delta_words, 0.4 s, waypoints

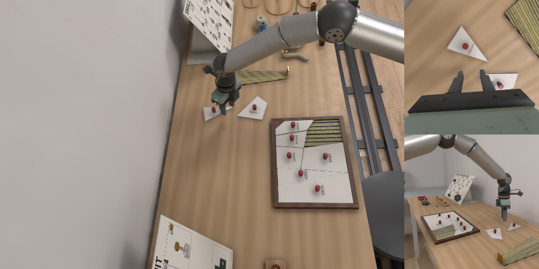R -80 999 852, -7 100 7, 65 0 76, 38. Base. Camera 1062, -14 80 59, 99 17 0

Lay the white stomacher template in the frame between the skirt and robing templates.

R left 54 down 9 away 34 ccw 2 B500500500
